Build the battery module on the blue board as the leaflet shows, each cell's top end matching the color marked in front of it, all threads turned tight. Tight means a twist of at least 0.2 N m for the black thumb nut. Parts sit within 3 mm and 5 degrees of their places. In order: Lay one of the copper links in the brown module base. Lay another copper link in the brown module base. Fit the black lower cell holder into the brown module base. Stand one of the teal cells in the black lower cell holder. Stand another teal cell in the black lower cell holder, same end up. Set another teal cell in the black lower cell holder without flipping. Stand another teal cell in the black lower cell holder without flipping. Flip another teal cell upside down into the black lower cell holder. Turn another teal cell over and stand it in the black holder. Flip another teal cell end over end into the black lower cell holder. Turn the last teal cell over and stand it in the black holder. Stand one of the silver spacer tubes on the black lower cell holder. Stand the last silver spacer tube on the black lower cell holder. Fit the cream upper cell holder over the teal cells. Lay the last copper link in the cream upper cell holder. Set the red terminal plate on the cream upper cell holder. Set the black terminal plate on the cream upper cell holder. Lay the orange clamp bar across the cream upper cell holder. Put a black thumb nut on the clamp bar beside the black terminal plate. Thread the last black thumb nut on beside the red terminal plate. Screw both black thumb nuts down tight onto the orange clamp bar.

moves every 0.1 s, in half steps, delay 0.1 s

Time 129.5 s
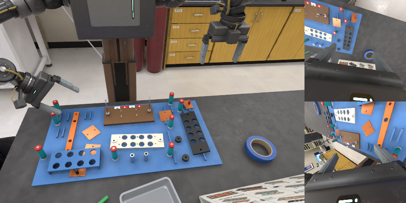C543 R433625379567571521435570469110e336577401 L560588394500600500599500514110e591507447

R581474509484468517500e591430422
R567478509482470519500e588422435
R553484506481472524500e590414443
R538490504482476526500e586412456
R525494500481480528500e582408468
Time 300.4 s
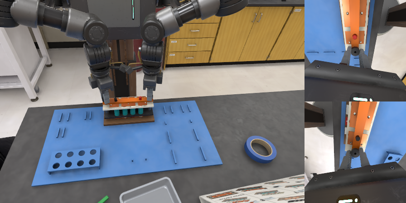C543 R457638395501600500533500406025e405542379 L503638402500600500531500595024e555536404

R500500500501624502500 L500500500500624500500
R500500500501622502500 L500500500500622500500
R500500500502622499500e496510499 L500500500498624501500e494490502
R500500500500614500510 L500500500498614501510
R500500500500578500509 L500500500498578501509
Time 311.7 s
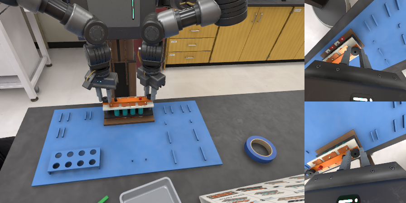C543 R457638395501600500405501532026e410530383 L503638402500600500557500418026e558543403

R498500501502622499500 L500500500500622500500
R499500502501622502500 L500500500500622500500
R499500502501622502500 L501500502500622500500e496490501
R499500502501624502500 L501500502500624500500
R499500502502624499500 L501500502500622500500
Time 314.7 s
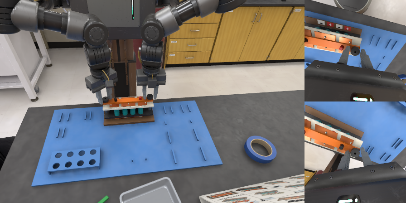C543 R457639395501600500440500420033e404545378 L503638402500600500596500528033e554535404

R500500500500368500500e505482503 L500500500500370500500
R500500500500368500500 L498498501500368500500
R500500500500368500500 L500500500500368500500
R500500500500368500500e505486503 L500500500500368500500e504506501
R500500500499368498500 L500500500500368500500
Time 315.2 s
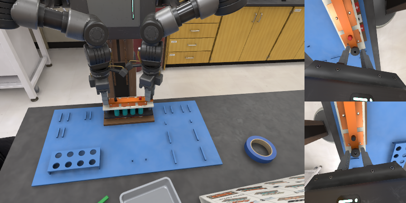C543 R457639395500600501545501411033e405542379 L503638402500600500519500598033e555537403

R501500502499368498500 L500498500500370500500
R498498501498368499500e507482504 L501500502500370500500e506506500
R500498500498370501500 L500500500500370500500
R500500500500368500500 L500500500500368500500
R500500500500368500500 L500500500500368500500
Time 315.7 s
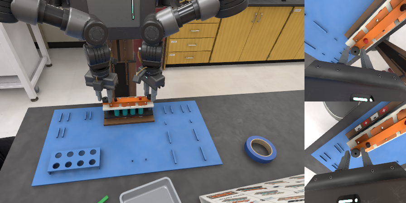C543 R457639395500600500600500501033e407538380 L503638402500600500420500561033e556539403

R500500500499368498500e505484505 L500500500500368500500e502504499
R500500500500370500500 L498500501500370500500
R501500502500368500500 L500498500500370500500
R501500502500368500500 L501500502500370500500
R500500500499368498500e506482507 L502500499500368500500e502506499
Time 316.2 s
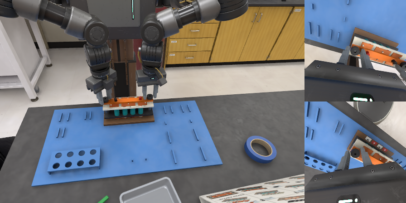C543 R457639396500600500542500591033e408535381 L503638402499600500411500455033e557541403

R500500500499368498500 L500500500500370500500
R498498501500368500500 L498498501500370500500
R498498501500368500500 L498500501500368500500e502504499
R500500500500370500500 L500500500500370500500
R500500500500368500500e508484506 L500500500500370500500
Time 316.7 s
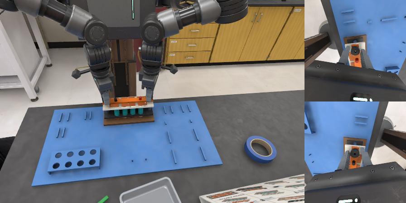C543 R457639395500600500437500578033e410531382 L503638402500600500501500400033e557542403

R500500500500368500500 L501500502500370500500
R500500500499370498500 L501500502500370500500
R500500500500378500467e508486506 L500500500501378502467
R500498500500418500500 L500500500501418502500
R500498500500464500500 L500500500
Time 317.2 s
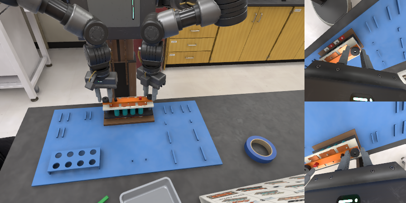C543 R457639395501600500402501482027e412528384 L503638402500600499588500452033e559544403

hold
hold
hold
R498500501500546500500 L500500500500546500500e496488501
R498500501500592500500 L500500500499590498500
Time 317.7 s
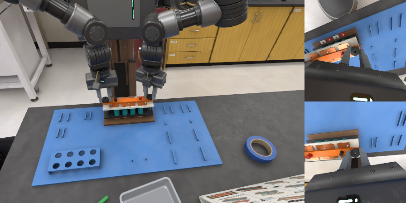C543 R457639395501600500402501482026e412528384 L503638402499600500587500451026e558544403

R498500501500620500500 L500500500499618498500
R498500501500624500500e493510496 L500500500499620498500
R498500501502624499500 L500500500499620498500
R498500501502624499500 L501500502499620498500
R498500501501624502500 L501500502499622498500e496490499
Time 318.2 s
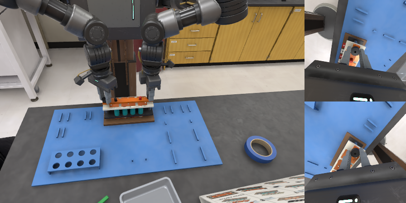C543 R457639395501600500434500575026e410531382 L503638402500600500505500400026e558543403

R498500501501624502500 L501500502500622500500
R498500501501624502500e495510495 L501500502500622500500
R498500501500624500500 L501500502500620500500
R498500501500622500500 L501500502498620501500e494490502
R498500501502622499500 L501500502498620501500
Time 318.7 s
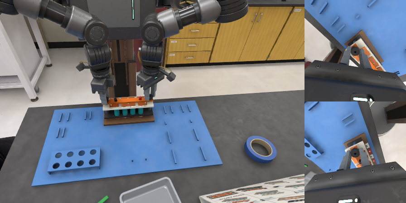C543 R457639395501600500531500595026e408535381 L503638402500600500417500444026e557541403

R498500501502622499500 L501500502500620500500
R498500501502620499500e495510497 L501500502499618498500
R498500501501616502500 L501500502499614498500
R498500501501610502500 L501500502500610500500
R500500500501606502500 L500500500500606500500e494490502
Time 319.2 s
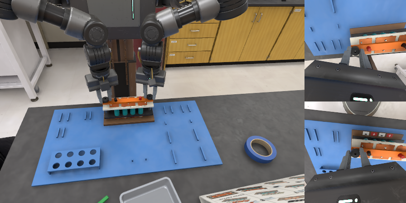C543 R457639396500600500596500527026e407538380 L503638402500600500407500537025e556539403

R499500498500604500500 L499500498500604500500
R499500498500604500500 L500500500500602500500
R498500499500604500500e498508499 L500500500500602500500
R498500501500604500500 L498498501500604500500
R499500502500604500500 L498498501500606500500
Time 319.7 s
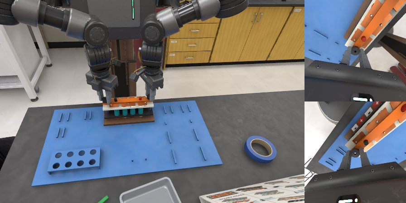C543 R457639395500600500582500443027e406540379 L503638402500600500468500595025e555537403

R499500502502604499500 L498500501500606500500e496488501
R498500501500604500500 L498500501500604500500
R498500501500604500500 L498500501500604500500
R501500502500602500500e499508498 L498498501500604500500
R501500502500604500500 L501498502500604500500
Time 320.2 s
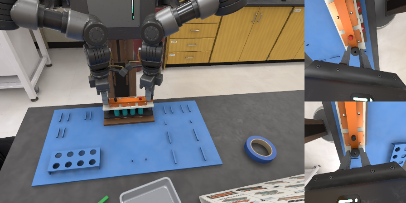C543 R457639395501600500510500401027e405543378 L503638402500600500552500585025e554536403

R502500501500598500500 L501498502498600501500
R500500500502566499500 L501500502500566500500
L500500500500530500500
hold
hold
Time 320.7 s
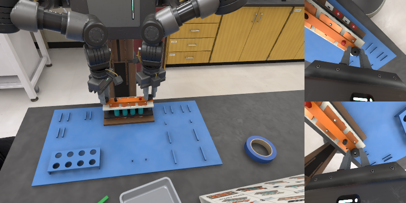C543 R457639395501600501465501406025e404545378 L503638402500600500585500552026e554535403

hold
R500500500500528500500
R500500500500552500500e502500501
R500500500500546500500
hold
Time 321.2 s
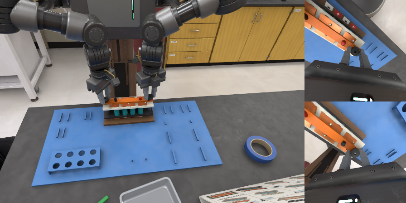C543 R457639395501600500444501417027e404545378 L503638402499600500585500552026e554535404

hold
hold
L502500499500524500500e496492501
L502500499500548500500
L501500502500562500500
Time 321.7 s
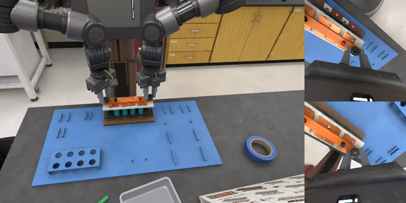C543 R457639395501600500443501418026e404545378 L503638401499600500592501539025e554534404

L501500502500560500500
L501500502499542498500
hold
hold
hold
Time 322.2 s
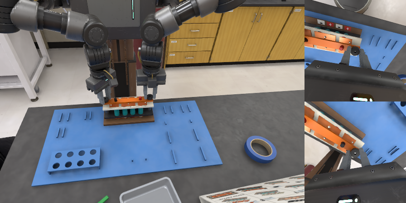C543 R457639395501600500443501418026e404545378 L503638402500600500599500512026e553534404

R500500500500500500510 L501500502500502500510
R500500500500500500505 L501500502500502500506
hold
hold
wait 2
R500492500 L500492500
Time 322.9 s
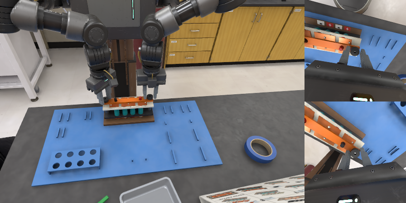C543 R457639395501600500443501418031e404545378 L503638402500600500599500511032e553534404

R500480500 L500480500
R494458500 L506458500
R484434500e481432515 L518436504
R462422496500500500519e456410522 L541426506500500500519
R432426493 L570428512
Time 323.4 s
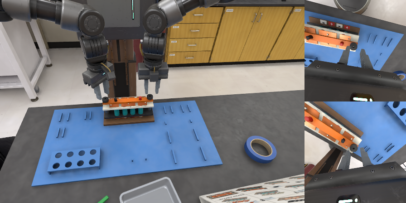C543 R454627395501600500443501418031e399533381 L507627402500600500599500511032e558525409

R426442493 L576444513
R442464493 L556464508
R465480493 L532480504e528482528
R476488494501500502500 L523486500e518484520
R476486496 L523486502
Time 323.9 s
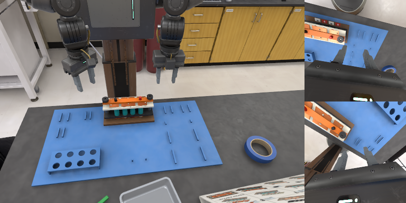C543 R441618393501600500443501418050e385526384 L519618404500600500599500511051e571519419

R475486498 L522488504e511480520
R477486498 L517490508502500499500e469424531
R474484497 L516488506500500500500e415372546
R470484496 L515486502499498498500e392370545
R470486498 L508488500e429426529
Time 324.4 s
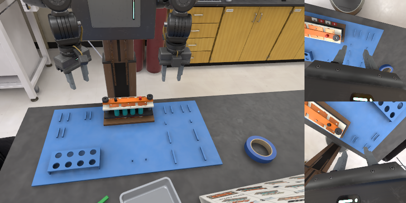C543 R435615392500600500443500418050e378523386 L524616405500600500599500511051e560499427

R483492498 Le472474512
R498496499
hold
L504502499
hold
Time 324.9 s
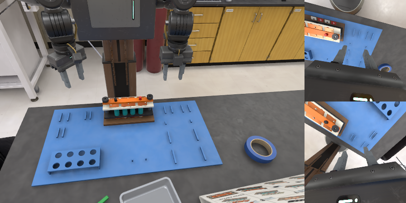C543 R433614392500600500443500418050e376523387 L525615405500600500599500512051e557496428

hold
R496500501 L496498501
R498500501 L496498501
hold
hold
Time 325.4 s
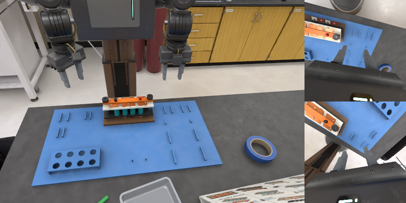C543 R433614392500600500443501418050e375523387 L524615405500600500599500512051e556496428

R498498501
hold
hold
hold
hold
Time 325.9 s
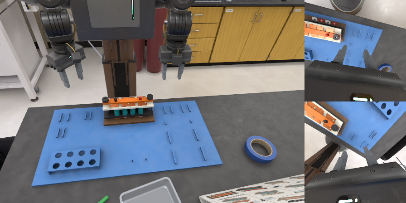C543 R432613392500600500443500418050e375523387 L524615405500600500599500512051e556496428

hold
hold
hold
hold
hold
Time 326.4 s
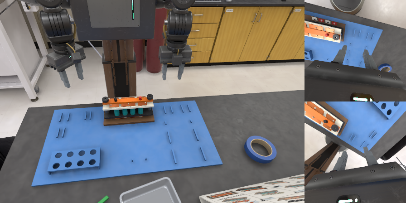C543 R432613392500600500443501418050e375523387 L524615405500600500599500512051e556496428

hold
hold
hold
hold
hold
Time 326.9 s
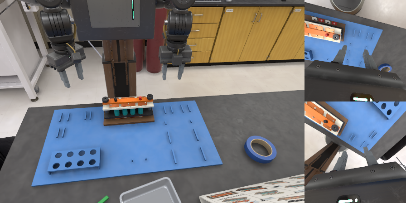C543 R432613392500600500443501418050e375523387 L524615405500600500599500512051e556496428

done
